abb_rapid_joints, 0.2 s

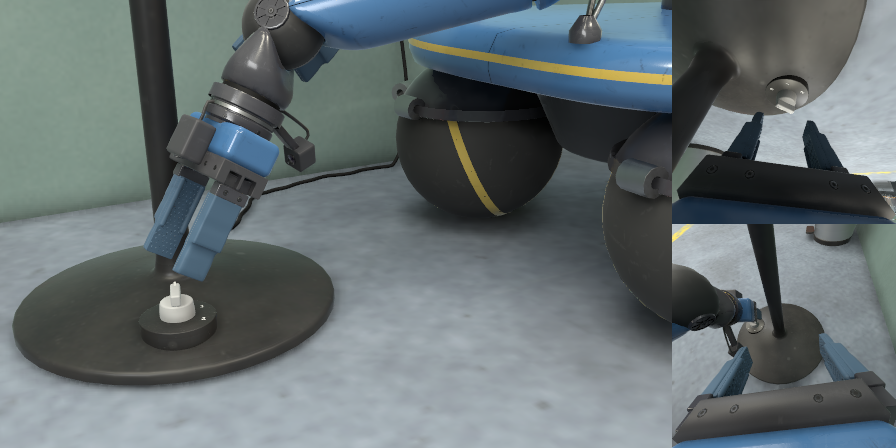R joints -10 -31 125 1 -42 172, 411 -153 243, 77 15 -62, 26 -96 9, 94. L joints -33 17 60 -27 -54 54, 571 -7 98, 54 8 -84, -16 99 0, 56. Torso joints 66. Camera 714 626 345, -40 -85 -33, -90 44 -3
T_ROB_R: MoveAbsJ [-10.1,-31.2,124.8,1.2,-42.2,172.0], vmax, fine, tool0;
T_ROB_R: g_MoveTo 94.0;
T_ROB_L: MoveAbsJ [-33.1,17.0,59.8,-26.8,-54.0,53.7], vmax, fine, tool0;
T_ROB_L: g_MoveTo 56.2;
Set_torso [65.6];

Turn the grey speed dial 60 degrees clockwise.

T_ROB_L: MoveAbsJ [-32.6,20.2,51.1,-28.6,-48.8,56.6], vmax, fine, tool0;
